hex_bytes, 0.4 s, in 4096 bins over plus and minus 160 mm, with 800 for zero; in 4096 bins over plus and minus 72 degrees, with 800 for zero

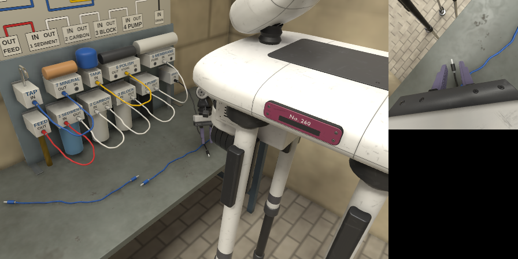R 84 776 1084, 9 90 -42, -98 0 -20, 28. Base. Camera 855, 2 55 83, 100 -3 0

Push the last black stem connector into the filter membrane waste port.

77C7D58D08037CA801BE3800800800
